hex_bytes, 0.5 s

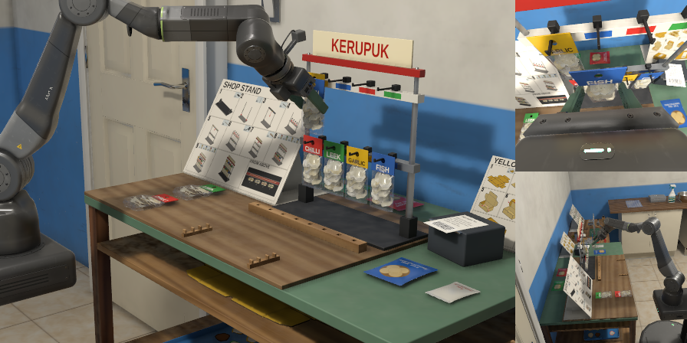R 124 319 1785, 58 67 47, 63 0 -78, 63. Base. Camera 617, 0 26 97, 100 -1 0

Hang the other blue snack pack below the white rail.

8FE82E8D07FA84C7F977C800800800
